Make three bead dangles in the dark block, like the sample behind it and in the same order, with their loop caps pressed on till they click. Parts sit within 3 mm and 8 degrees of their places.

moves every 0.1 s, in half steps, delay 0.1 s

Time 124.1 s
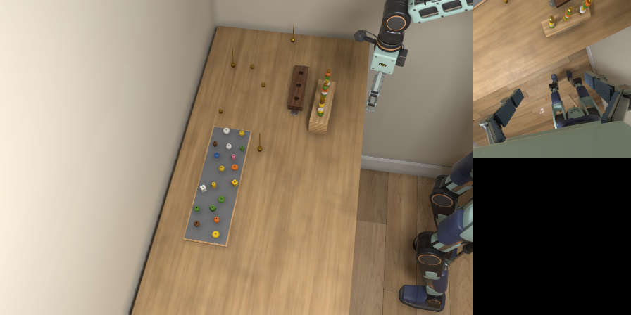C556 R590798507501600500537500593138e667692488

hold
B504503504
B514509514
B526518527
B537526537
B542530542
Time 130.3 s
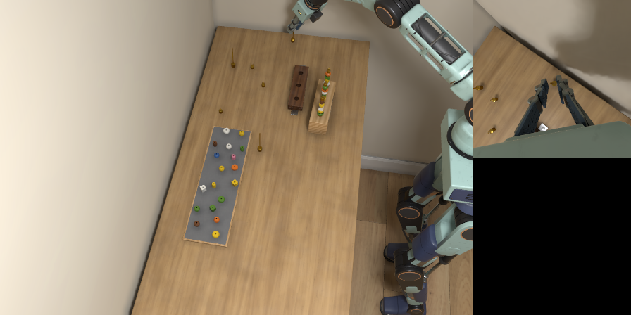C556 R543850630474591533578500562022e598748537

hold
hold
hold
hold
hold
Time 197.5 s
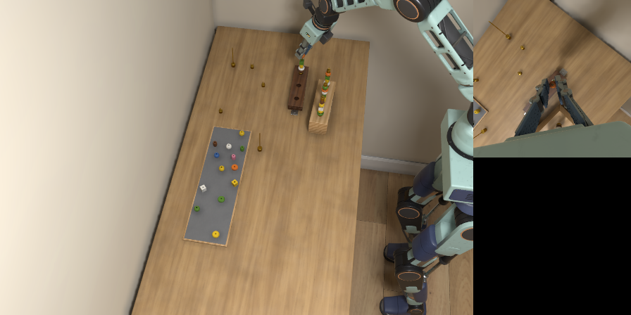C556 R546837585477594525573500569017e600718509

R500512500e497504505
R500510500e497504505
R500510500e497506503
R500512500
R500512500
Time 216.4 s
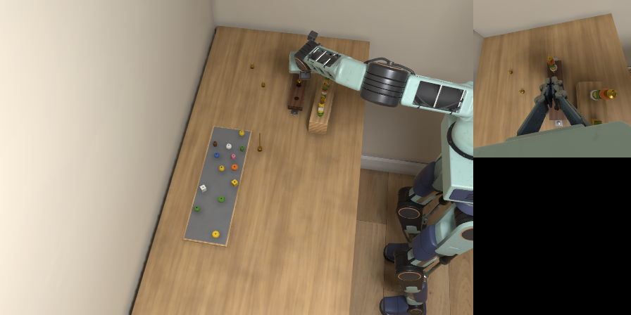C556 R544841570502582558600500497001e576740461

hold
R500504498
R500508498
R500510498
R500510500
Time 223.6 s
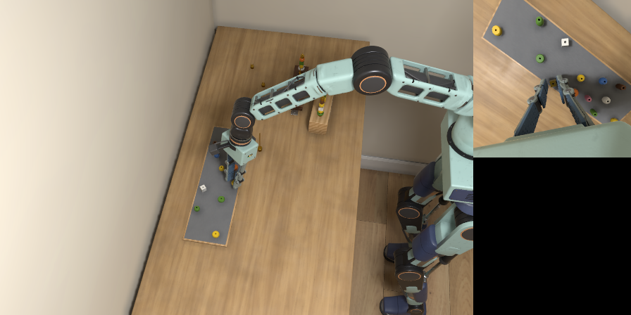C556 R486859473487598488435500576024e572746477

R500508500
hold
hold
hold
R500500500500500500488
hold
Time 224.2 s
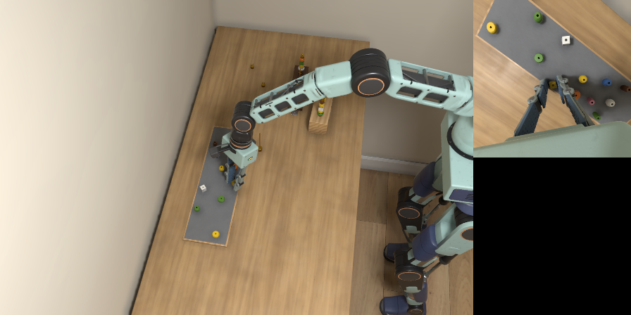C556 R486861473487598488435500576024e571748477

hold
hold
hold
hold
R504478507500502500500
R508456517500504500500
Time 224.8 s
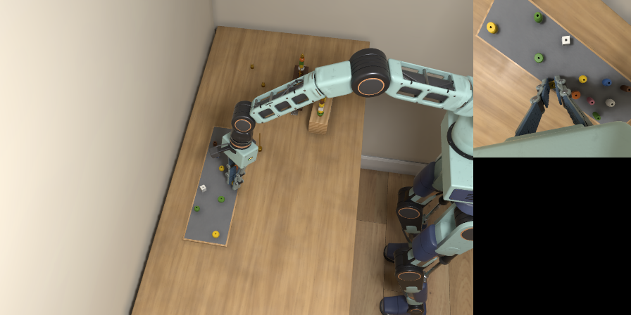C556 R486861473487598488436500576015e571748477

R520438538500510500500
R533434560500516500500
R541436574500520500500
R544440580500520500500e540438519
R546444579500520498500
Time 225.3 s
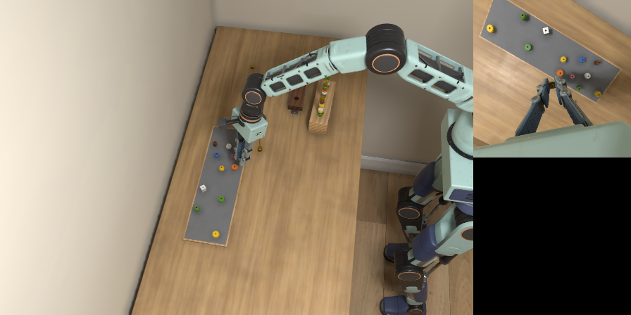C556 R494844488485598490446500584015e579733482

R546448579500520498500
R548456587500522498500
R549468591500524498500
R551482591501524498500
R551492593502524500500
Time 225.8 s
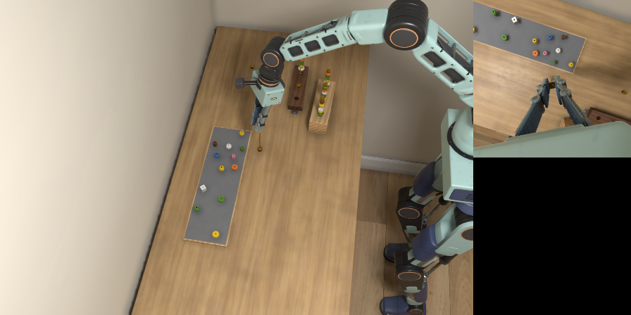C556 R507833511483598493465500594015e589720489

R554498596500524500500
R552500594500524498500
R552500594500526498500
R551500593502526500500
R554498596502524500500
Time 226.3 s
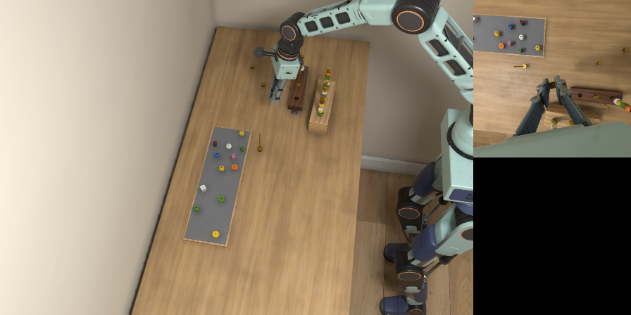C556 R521832536482598498488500599015e596716497

R551498593500524500500
R554500596500526500500
R553500592500524500500
R547500585502522500500e507508527
R540502573502518500500e501510522
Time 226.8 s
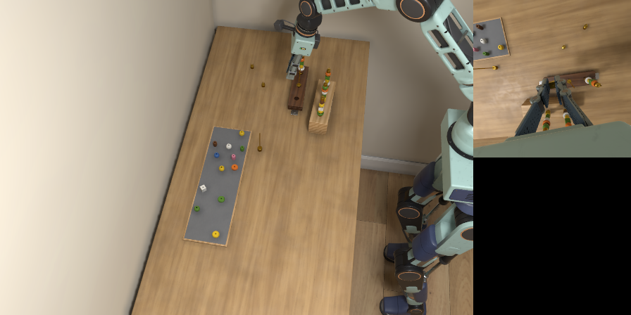C556 R536832561482598502511500599015e601716507

R526502549500512500500
R519502535500510500500
R510502516
R503500503
hold
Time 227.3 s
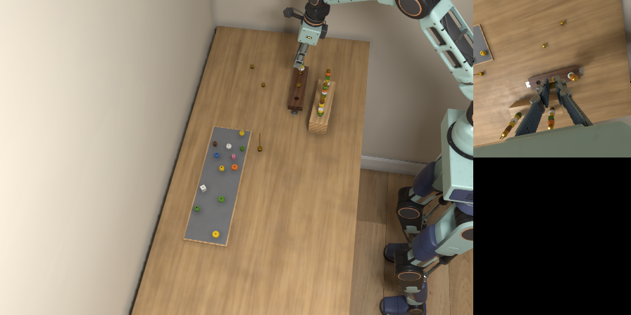C556 R542832571482598503520500598015e601717511

hold
hold
R502504500
R503508497
R505510497
R505510497
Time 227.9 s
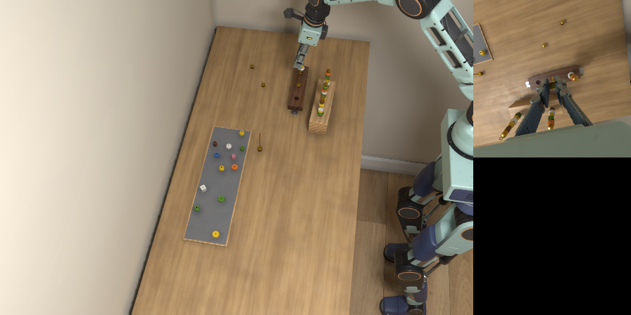C556 R542833571482598504520500598015e601717511

R503508497
R501508498
R500508500
R500508500
R498508500
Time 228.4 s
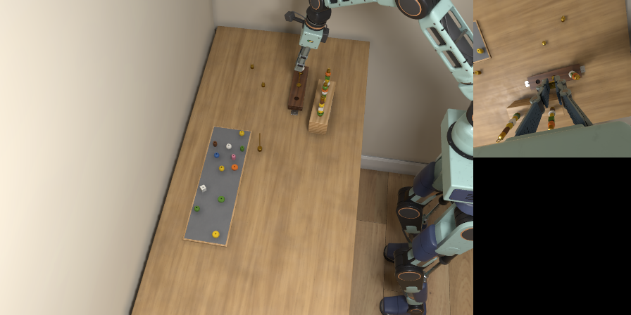C556 R543836570482598504520500598015e601718511

R500510500
hold
hold
hold
R500516500
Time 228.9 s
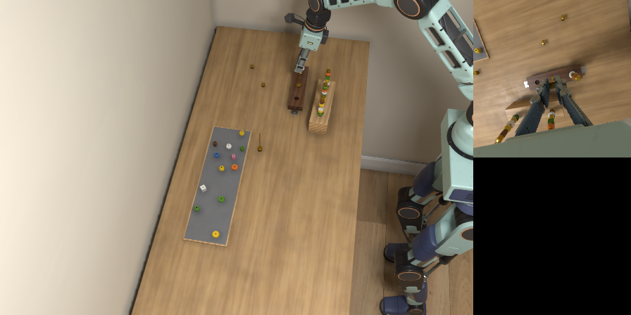C556 R543837571482598504520500598015e601718512

R500534500
R500550500
R500554500
R500556500
R500550500
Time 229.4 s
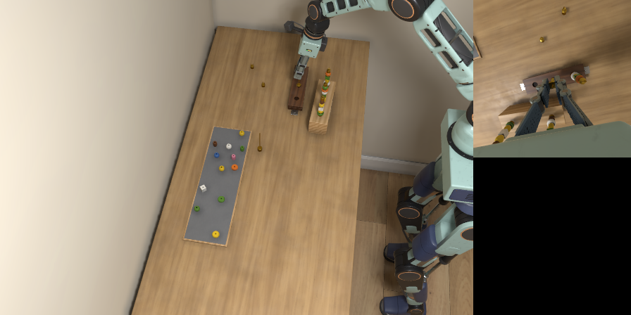C556 R543847570483598503520500598015e598723515

R500538500
R500526500
R500512500
hold
hold
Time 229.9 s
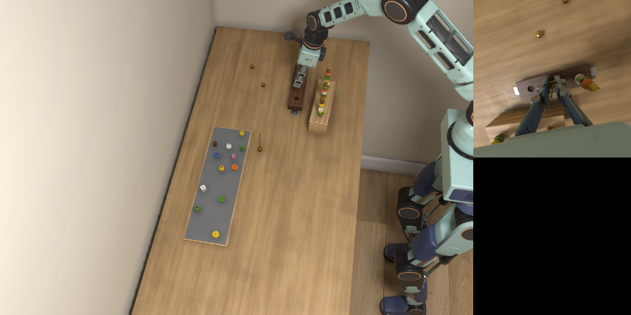C556 R543856571483598504520500598015e596727518

hold
R500500500500500500507
hold
hold
hold
hold
